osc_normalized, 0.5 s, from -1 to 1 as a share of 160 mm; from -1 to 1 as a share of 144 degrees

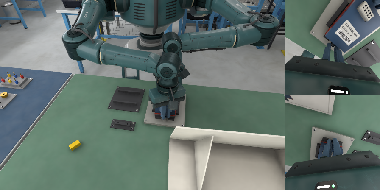R 480 0 892, 1 0 -100, 26 -97 0, 8. L 346 29 892, 0 0 -100, 25 -97 0, 13. Base. Camera 910 -93 1400, -73 2 -68, 6 100 -3

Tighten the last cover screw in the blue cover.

[-0.009, -0.032, 0.000, 0.001, -0.001, -0.382, 1.00, 0.008, 0.034, 0.012, 0.000, 0.000, -0.381, 0.77, 0.000, 0.000, 0.000]
